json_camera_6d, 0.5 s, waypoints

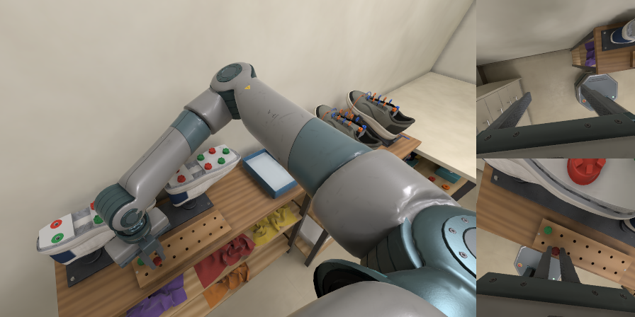R -225 279 582, -1 72 69, 64 -53 56, 20. L -649 302 199, 0 72 69, 83 -38 40, 128. Base. Head -33 44. Camera 654, 0 -72 -69
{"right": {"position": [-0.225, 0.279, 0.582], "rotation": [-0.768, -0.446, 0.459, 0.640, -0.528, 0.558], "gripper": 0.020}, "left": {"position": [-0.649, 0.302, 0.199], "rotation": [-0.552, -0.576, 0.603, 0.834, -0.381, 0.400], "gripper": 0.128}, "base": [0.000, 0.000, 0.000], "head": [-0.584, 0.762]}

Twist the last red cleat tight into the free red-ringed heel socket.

{"right": {"position": [-0.337, 0.171, 0.477], "rotation": [-0.894, -0.310, 0.324, 0.448, -0.619, 0.645], "gripper": 0.000}, "left": {"position": [-0.649, 0.302, 0.199], "rotation": [-0.552, -0.576, 0.603, 0.834, -0.380, 0.400], "gripper": 0.128}, "base": [0.000, 0.000, 0.000], "head": [-0.584, 0.762]}
